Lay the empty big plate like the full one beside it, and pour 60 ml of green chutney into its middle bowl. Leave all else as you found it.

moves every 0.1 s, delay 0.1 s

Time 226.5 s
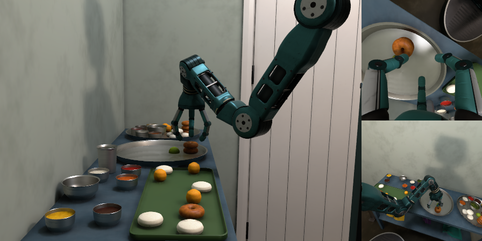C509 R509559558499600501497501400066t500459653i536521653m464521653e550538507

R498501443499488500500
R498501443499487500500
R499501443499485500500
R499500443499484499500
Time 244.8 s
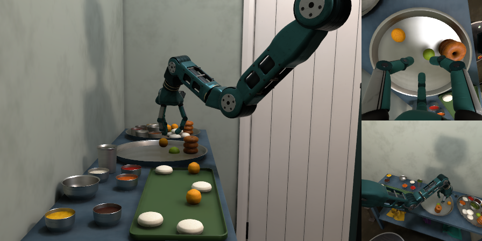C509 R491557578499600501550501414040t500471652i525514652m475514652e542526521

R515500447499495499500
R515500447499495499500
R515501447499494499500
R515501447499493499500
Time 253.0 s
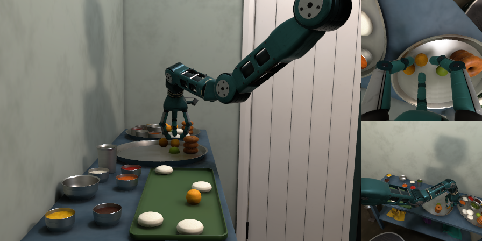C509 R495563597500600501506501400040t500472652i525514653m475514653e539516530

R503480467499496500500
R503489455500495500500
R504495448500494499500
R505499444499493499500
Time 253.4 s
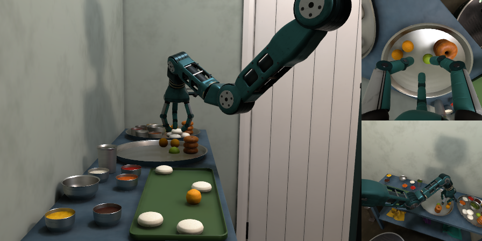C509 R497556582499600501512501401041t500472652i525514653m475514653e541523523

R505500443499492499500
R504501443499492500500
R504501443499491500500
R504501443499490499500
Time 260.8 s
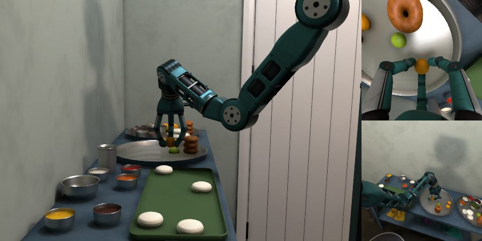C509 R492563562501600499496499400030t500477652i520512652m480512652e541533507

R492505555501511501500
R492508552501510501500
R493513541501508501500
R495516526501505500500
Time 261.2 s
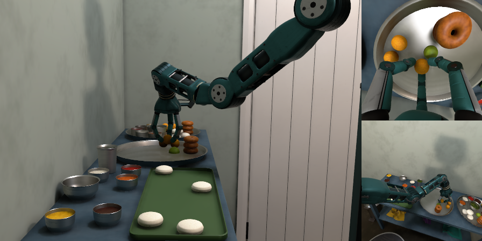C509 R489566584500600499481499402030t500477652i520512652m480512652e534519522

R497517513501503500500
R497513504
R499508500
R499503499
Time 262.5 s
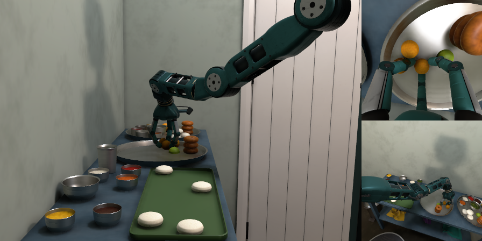C509 R487572589500600500477500403034t500475652i522513652m478513653e531511527

R500492500i502501500m498501500
R500486500t500498500i502501500m498501500
R500484499
R500485499
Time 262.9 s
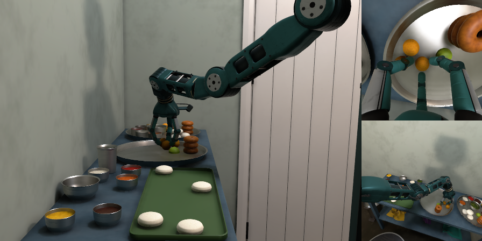C509 R487569589500600500477500403039t500472652i524514652m476514653e531512527

R500490499
R500496500
hold
hold
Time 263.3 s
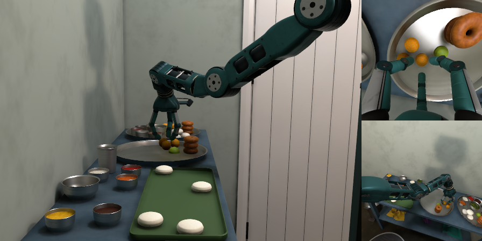C509 R487564589500600500477500403040t500471652i525514652m475514653e531511527

R500491500t500497500i502501500m498501500
R499481499t500492500i507504500m493504500
R497473494500498500500t500487500i512507500m488507500
R494471486500496500500
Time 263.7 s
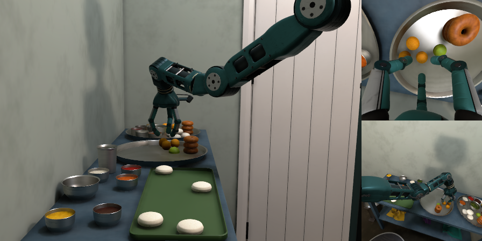C509 R487559589500600500477500403050t500466653i529516652m472516653e531511527

R488476473500493500500t500494500
R482484461499491500500
R478492452499488500500
R476497449500486500500
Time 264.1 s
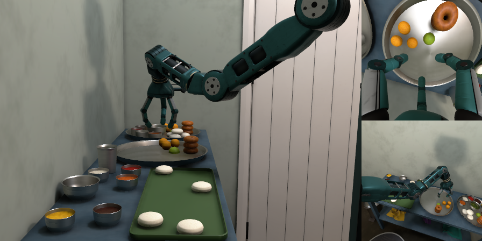C509 R482551576500600500488500401068t500458653i537521652m463521653e529514522

R476500447500486499500
R476500447499486500500
R476500448499486500500
R476501448500485500500
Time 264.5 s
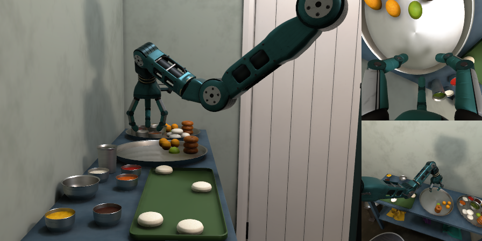C509 R472550555500600500508500400068t500458653i537521652m463521653e526519510

R476500447500485500500
R476500447499485500500
R475500447499485500500
R475500447500485500500
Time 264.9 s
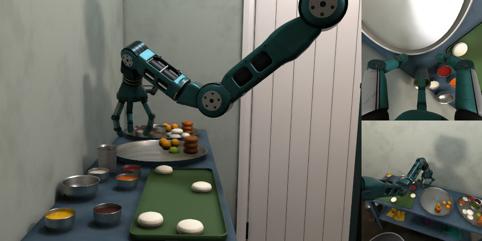C509 R462550532500600500530500405068t500458653i537521652m463521653e523522499

R475500447500485500500
R476500448499485500500
R476503449499486500500
R478508453500487501500
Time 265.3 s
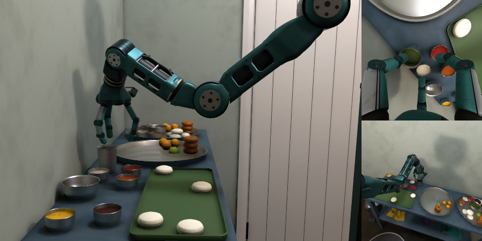C509 R451550510501600500550500413068t500458653i537521652m463521653e520521488

R483516463500490501500
R489522476499493500500
R495523488
R498520497
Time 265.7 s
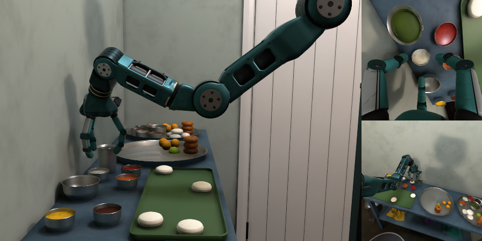C509 R445558497501600500561499421068t500458653i537521652m463521653e518520481

R500513500
R501506501
hold
hold
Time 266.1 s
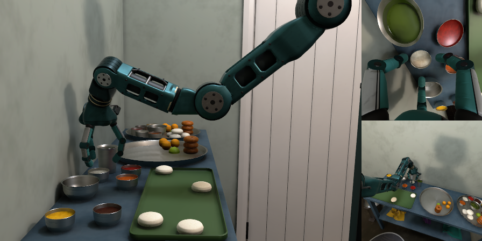C509 R445562496500600500561499421068t500458653i537521652m463521653e519521480

hold
R499506500
R499512500
R499517500
R499519501
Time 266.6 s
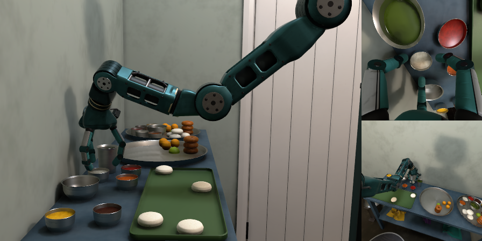C509 R445565496500600500561499421068t500458653i537521652m463521653e519521480

R500516501
R500511500
R500505500
hold
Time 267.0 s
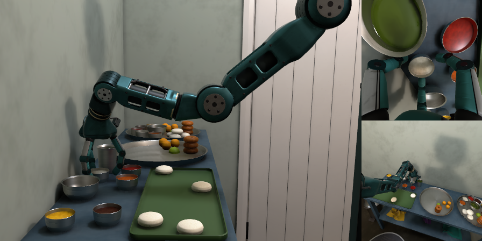C509 R444571497501600500561499420068t500458653i537521652m463521653e520522480

hold
Rt500503500i498499500m503498500
Rt500505500i496497500m505497500
Rt500505500
Rt500505500i496497500m505497500
Rt500505500i496497500m505497500
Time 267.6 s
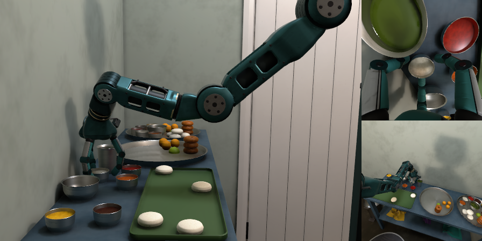C509 R444571497500600500561499421060t500462653i534520653m467519653e520522480

Rt500505500i496497500m505497500
Rt500505500i496497500m505497500
Rt500500499i499499500m500500499
Rt500504499i496497499m505497498
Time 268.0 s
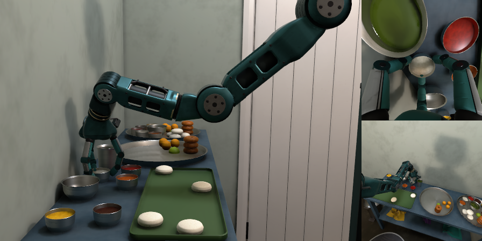C509 R444571497500600500561499421051t500467653i530517653m471517653e520522480

Rt500507498i491495497m510494497
Rt500510497i488493496m513493496
hold
R500499500
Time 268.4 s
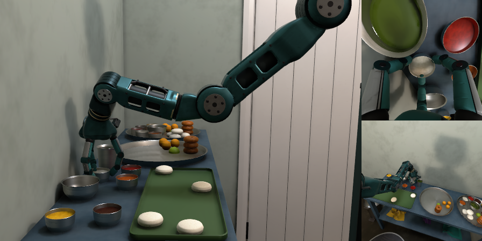C509 R444572497500600500561499421049t500467652i529517652m472516652e520522480

R500496500
R500491500
R500483500
R500476500
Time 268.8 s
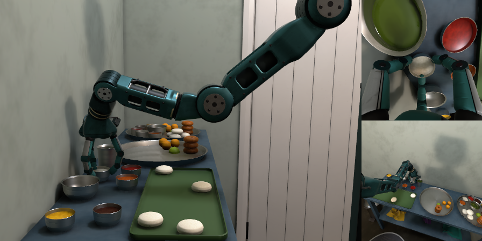C509 R444570497500600500561499420049t500468652i529517652m472516652e520522480

R500468501
R501463504
R503465509500499500500
R504470513
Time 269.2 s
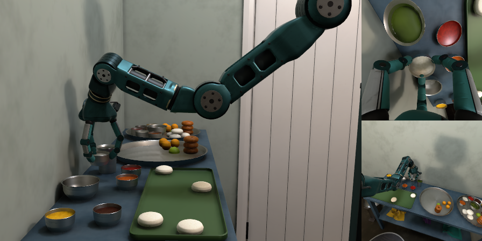C509 R445558497500600500561500421049t500468652i529517652m472516652e518520481

R506476519500498500500
R507482525500498500500
R510489534500497500500
R512493540500497500500
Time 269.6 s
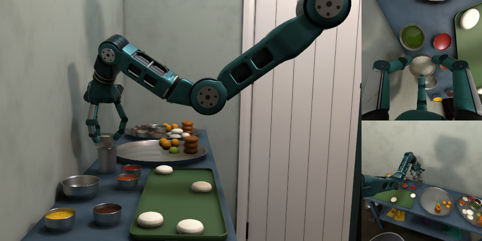C509 R447547505500600500563500422049t500468652i529517652m472516652e517518485

R514497546500496500500
R515499550500496500500
R516500551501496500500
R515501549501496500500
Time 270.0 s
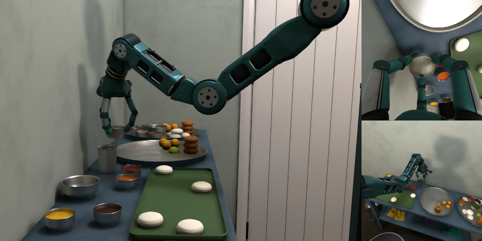C509 R452546523500600500567500426049t500468652i529517652m472516652e520519495

R513502544500496500500
R511504538500497500500
R509509531500497500500
R508515526
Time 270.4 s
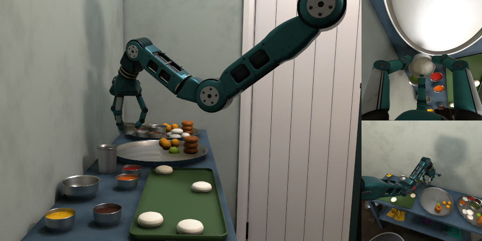C509 R458547542500600500571500429049t500468652i529517652m472516652e524519505

R507522520500498500500
R505527514
R503532509501499500500
R501535504
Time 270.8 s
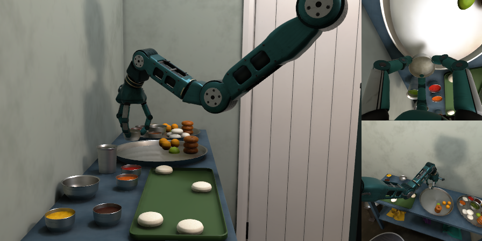C509 R461555551500600499573500431049t500468652i529517652m472516652e527521509

R500531501
R500525500
R500516500
R501510500
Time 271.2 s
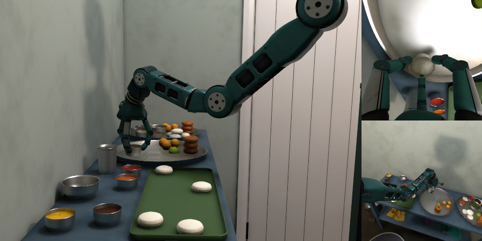C509 R461568552500600500573500432049t500468652i529517652m472516652e530524508

hold
hold
hold
Rt500506498i492495497m509495497
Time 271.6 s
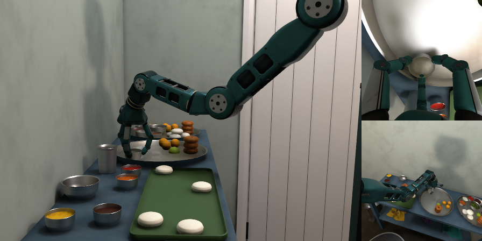C509 R461571552500600500573500432049t500467652i529517652m472516652e530525508

Rt500502499i497498499m503498499
R500498500t500499500i501500500m499500500
Rt500499500i501501500m499501500
R499498500t500498500i502501500m499501500
R500497500t500498500i502501500m498501500
R500491499t500494500i505503500m495503500
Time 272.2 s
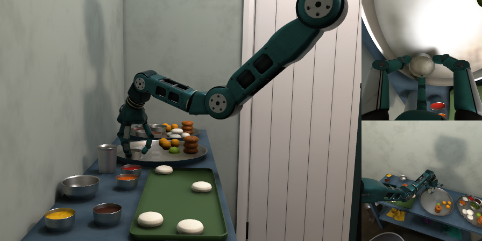C509 R461570552500600500573500432054t500465652i531518653m470517653e530524508

R501485498m495503500
R502481491500501500500
R505481481500502500500
R508483468500503500500
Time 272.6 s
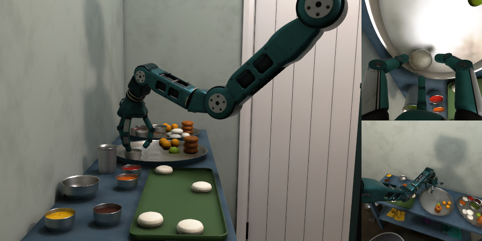C509 R461564550500600500572500431065t500459652i535520653m465520653e530524507

R509486458499503500500
R509490451499503500500
R509494448500503499500
R507497447500502499500
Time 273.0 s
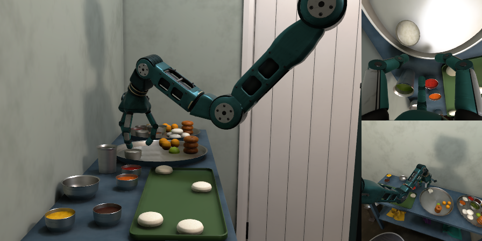C509 R465558532499600500569501428065t500459652i536521653m465520653e532530499

R505498447
R504500446499501499500
R502501446
R500502446
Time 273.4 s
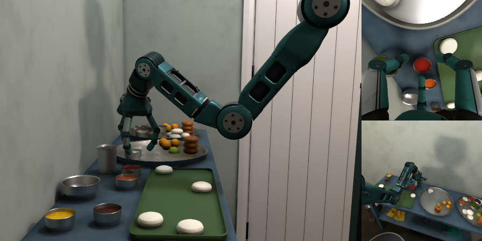C509 R468558510500600500568500427065t500459652i536521653m465520653e535534488

R498502447
R496504450
R495506457
R496508471
